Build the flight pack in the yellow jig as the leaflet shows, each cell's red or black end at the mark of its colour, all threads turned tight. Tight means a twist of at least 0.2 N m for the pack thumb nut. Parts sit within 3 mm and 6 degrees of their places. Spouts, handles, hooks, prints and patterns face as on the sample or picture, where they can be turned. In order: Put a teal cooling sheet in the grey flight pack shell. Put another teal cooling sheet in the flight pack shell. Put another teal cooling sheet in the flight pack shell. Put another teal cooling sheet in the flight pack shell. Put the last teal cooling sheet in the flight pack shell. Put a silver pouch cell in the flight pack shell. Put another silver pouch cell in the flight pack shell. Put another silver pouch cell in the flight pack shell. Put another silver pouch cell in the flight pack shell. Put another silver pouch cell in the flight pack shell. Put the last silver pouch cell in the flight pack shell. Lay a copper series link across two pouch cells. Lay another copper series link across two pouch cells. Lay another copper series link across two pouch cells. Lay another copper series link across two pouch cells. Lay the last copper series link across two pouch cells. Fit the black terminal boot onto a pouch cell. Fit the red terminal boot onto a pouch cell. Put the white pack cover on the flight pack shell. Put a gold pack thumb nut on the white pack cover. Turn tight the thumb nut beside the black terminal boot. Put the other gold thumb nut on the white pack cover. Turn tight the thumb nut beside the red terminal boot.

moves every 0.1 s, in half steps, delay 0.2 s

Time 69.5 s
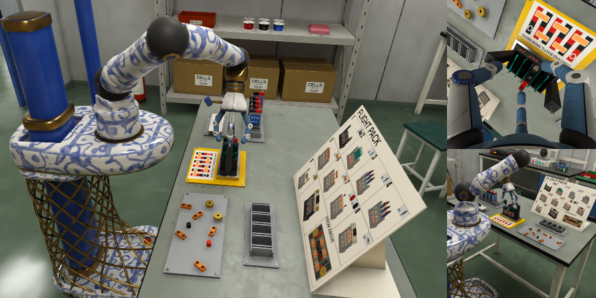C532 R510642485496591459508541591074t500456647i539523647m461523647e469555449

R500476500
R500450500
R497440501
R499444502
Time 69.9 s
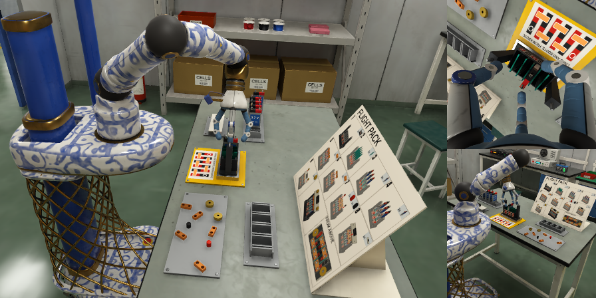C532 R510639485496591459508541591074t500456647i539523647m461523647e468554449

R500466500
R500486500
hold
hold
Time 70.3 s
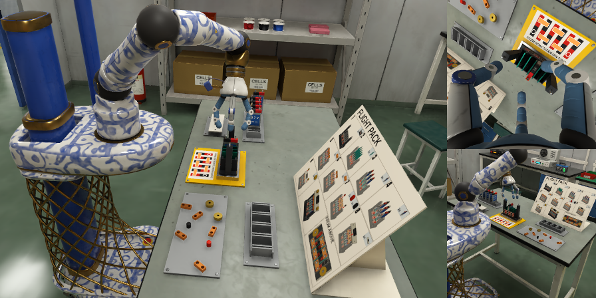C532 R510630485496591459508541591074t500456647i539523647m461523647e464549450

B500501500
B500507500
B500516500
B501522500
B501518500
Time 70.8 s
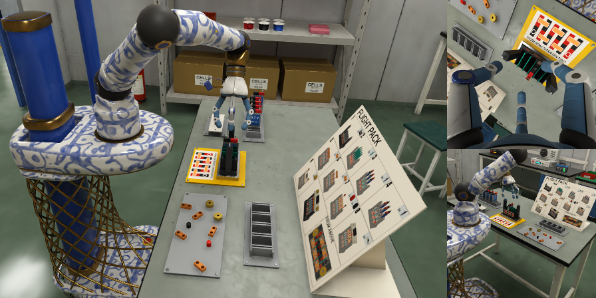C532 R510630486496591459508541591074t500456647i539523647m461523647e464549451

hold
hold
hold
hold
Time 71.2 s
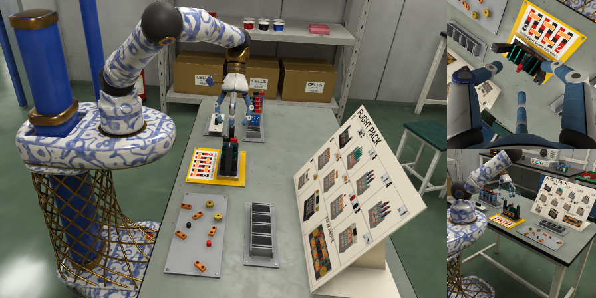C532 R511630493496591459508541591074t500456647i539523647m461523647e464549458

hold
hold
R490478508513500499500
R477456516528500497500
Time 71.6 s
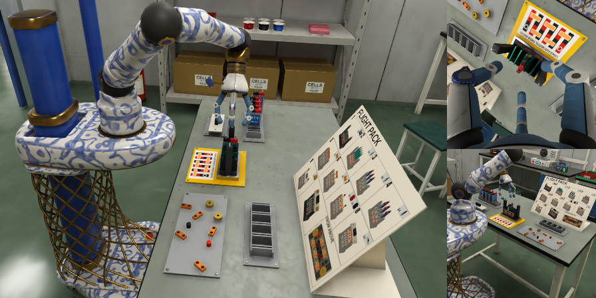C532 R511630492496591459508541591074t500456647i539523647m461523647e464549457

R465436520539500495500
R463428524544500495500e428510441
R465432525543500497500e438522445
R474448519534500499500e455524456
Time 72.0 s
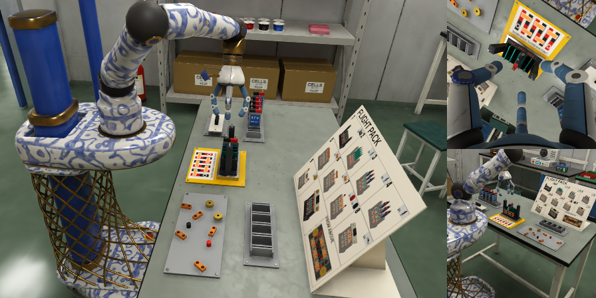C532 R508624495497596471508529595074t500456647i539523647m461523647e455547451

R485470512522500500500
hold
R499498502
hold
